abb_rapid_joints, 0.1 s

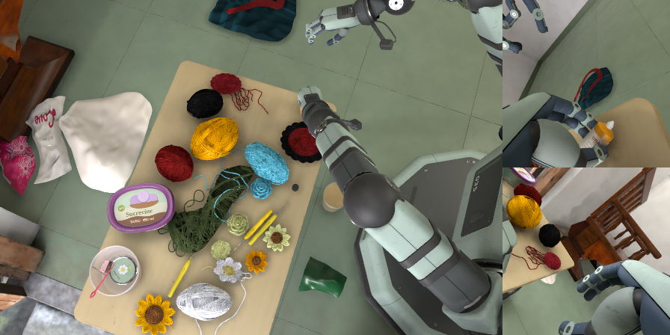R joints 137 4 -42 115 -63 17 -39, 523 -300 435, 28 11 -95, 90 32 30, 37, tips 13 15 104, 20 64 105, 5 64 105, -9 34 56. L joints 113 -14 40 82 5 1 -42, 497 -176 322, 5 -9 -99, -49 87 -10, 17, tips 12 -25 104, 20 -54 105, 5 -54 105, -8 -35 48. Torso joints 160. Camera 456 366 1424, 11 -29 -95, -94 -35 0
T_ROB_R: MoveAbsJ [137.3,4.1,-41.9,114.8,-62.7,16.6,-39.1], vmax, fine, tool0;
T_ROB_R: g_MoveTo 36.7;
T_ROB_R: Set_thumb [12.6,14.9,104.3];
T_ROB_R: Set_index [19.9,64.1,105.2];
T_ROB_R: Set_middle [5.1,64.3,104.9];
T_ROB_R: Set_ring [-8.6,34.0,55.7];
T_ROB_L: MoveAbsJ [113.4,-14.2,40.1,81.5,4.7,1.1,-42.5], vmax, fine, tool0;
T_ROB_L: g_MoveTo 16.7;
T_ROB_L: Set_thumb [12.4,-24.6,104.1];
T_ROB_L: Set_index [20.5,-53.8,105.4];
T_ROB_L: Set_middle [4.7,-54.0,105.1];
T_ROB_L: Set_ring [-8.5,-34.6,48.5];
Set_torso [160.1];

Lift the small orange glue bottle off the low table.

T_ROB_R: g_MoveTo 36.6;
T_ROB_R: Set_thumb [12.7,14.7,104.3];
T_ROB_R: Set_index [19.9,63.6,105.2];
T_ROB_R: Set_middle [5.1,63.9,105.0];
T_ROB_R: Set_ring [-8.7,34.0,55.8];
T_ROB_L: MoveAbsJ [116.6,-13.5,41.5,82.9,5.6,-0.5,-41.2], vmax, fine, tool0;
T_ROB_L: g_MoveTo 1.8;
T_ROB_L: Set_thumb [15.3,-48.1,95.0];
T_ROB_L: Set_index [17.8,-40.6,100.3];
T_ROB_L: Set_middle [4.2,-42.2,99.2];
T_ROB_L: Set_ring [-8.5,-35.4,47.7];
